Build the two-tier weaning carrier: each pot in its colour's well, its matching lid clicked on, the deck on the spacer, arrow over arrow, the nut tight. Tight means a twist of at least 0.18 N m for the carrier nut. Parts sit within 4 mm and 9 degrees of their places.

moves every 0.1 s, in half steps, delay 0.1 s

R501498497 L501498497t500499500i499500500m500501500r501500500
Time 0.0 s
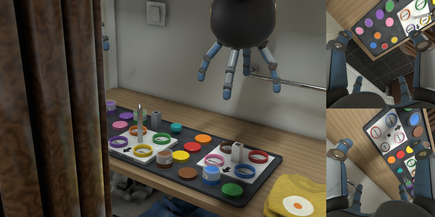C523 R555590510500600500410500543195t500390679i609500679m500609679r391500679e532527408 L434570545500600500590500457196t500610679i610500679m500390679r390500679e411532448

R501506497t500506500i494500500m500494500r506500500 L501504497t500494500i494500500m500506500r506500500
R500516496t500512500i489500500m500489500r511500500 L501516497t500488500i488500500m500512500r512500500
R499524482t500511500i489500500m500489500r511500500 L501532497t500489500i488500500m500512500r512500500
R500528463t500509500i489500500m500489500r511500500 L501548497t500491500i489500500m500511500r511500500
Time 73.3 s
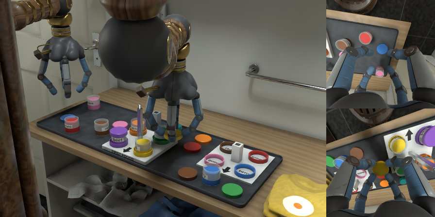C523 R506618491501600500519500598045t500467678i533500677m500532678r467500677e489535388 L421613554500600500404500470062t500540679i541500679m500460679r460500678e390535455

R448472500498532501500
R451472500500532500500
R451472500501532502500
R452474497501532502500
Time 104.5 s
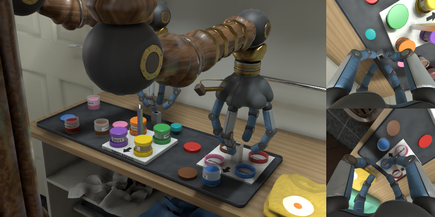C523 R549613461500600500559500581061t500459679i541500679m500541678r459500679e485535378 L497620540500600500471500404040t500530679i530500679m500470679r470500679e420525474

hold
L497498500
R497498500
R496498501 L496498501
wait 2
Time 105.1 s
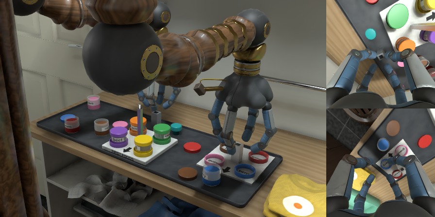C523 R548612461500600500559500581061t500459679i541500679m500541678r459500679e485535378 L497619541500600500471500404040t500530679i530500679m500470679r470500679e420525474

hold
L496514498500508500500t500499499i498500499m500502499r501500499
L493530497500514500500t500495498i493500497m500507497r507500497
L494536499t500498500i498500500m500502500r502500500
L497534500t500498500i496500499m500504499r503500499
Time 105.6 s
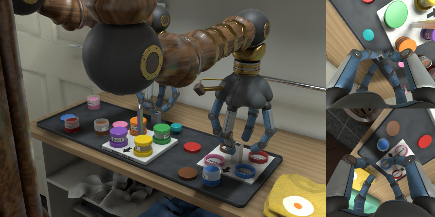C523 R548612461500600500559500581061t500459679i541500679m500541678r459500679e485535378 L496624541499600500465500406034t500527678i526500677m500474677r474500677e421524475

L499528498t500494497i489500495m500510495r510500495
L499522498t500500501i499500500m500501500r500500501
L499516498t500497499i495500498m500505498r505500498
L496512498t500494497i492500496m500508496r509500496
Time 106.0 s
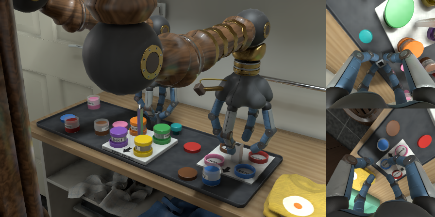C523 R548612461500600500559500581061t500459679i541500679m500541678r459500679e485535378 L496631541499600500465500406027t500525677i521500676m500479676r477500676e423523477

L496506498t500502501i505500502m500495502r496500502
Li508499504m500492504
Lt500506503i509499504m500490505r492500504
Lt500502501i504500502m500496502r496500502
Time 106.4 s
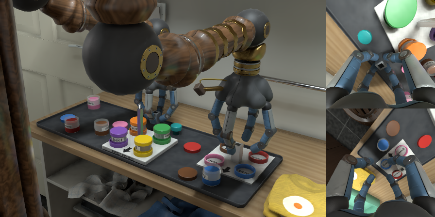C523 R548612461500600500559500581061t500459679i541500679m500541678r459500679e485535378 L496632540500600500465500406032t500526678i526500678m500475678r475500678e423523477

Lt500498500i498500500m500502500r502500500
Lt500491500i491500500m500509500r509500500
Lt500495500i495500499m500505499r505500499
Lt500494497i489500495m500511495r510500495
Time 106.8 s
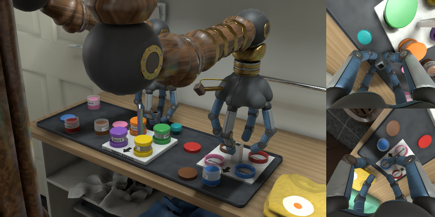C523 R548612461500600500559500581061t500459679i541500679m500541678r459500679e485535378 L496632541500600500465500406026t500522679i523500679m500477679r477500679e423523477

Lt500498500i497500500m500503500r503500500
Lt500499500i499500500m500501500r501500500
Lt500491495i487500493m500513493r513499493
Lt500482489i474500483m500526483r526500483
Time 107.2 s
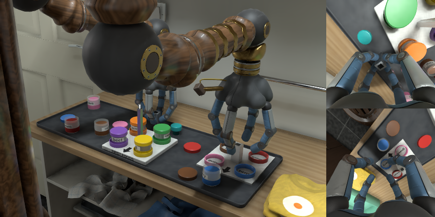C523 R548612461500600500559500581061t500459679i541500679m500541678r459500679e485535378 L496632541500600500465500406022t500521679i521500679m500479679r479500679e423523477

Lt500478486i469500478m500531478r531500478
Li470500480r530499480
Lm501530480
Li471501481
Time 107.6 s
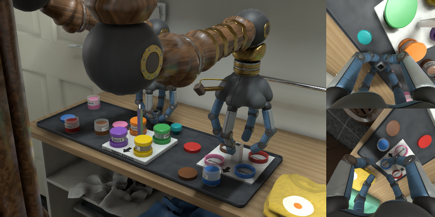C523 R548612461500600500559500581061t500459679i541500679m500541678r459500679e485535378 L496632541500600500465500406018t500518677i518500677m499481677r481501677e423523477

Lt500480488
L499496498
L499484498
L497468500
L496448498500502500500
L497432495500504500500
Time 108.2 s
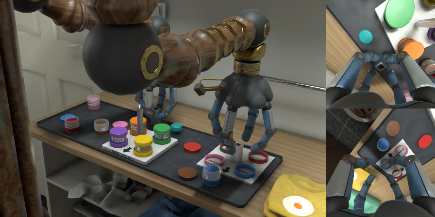C523 R549613461500600500559500581061t500459679i541500679m500541678r459500679e485535378 L496627541500600500465500406018t500518677i518500677m499481677r481501677e420524475

L493416483500508500500
L487410465498510501500
L480416443498510501500
L474428428498510501500
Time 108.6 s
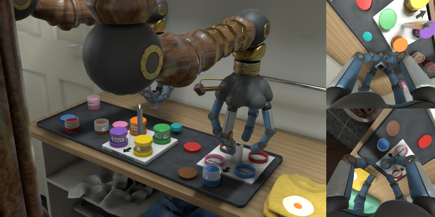C523 R548612461500600500559500581061t500459679i541500679m500541678r459500679e485535378 L494606533501600500458501409018t500518677i518500677m499481677r481501677e412529467

L471436420498510501500
L471438418500510503500
L470442416500510503500
L472452419498508501500
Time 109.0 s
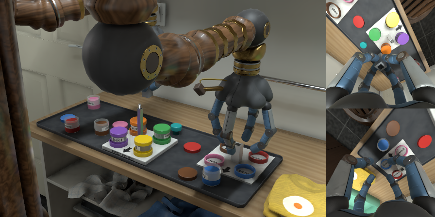C523 R548612461500600500559500581061t500459679i541500679m500541678r459500679e485535378 L488594518501600501452501412018t500518677i518500677m499481677r481501677e402533455

L481484442498506501500
L489512471498506501500
L495516489
L498506497
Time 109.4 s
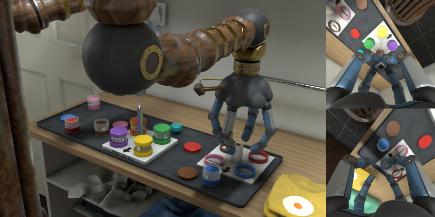C523 R548612461500600500559500581061t500459679i541500679m500541678r459500679e486535378 L485592507500600501448501415018t500518677i518500677m499481677r481501677e398534451

L499500498498500501500
hold
hold
hold
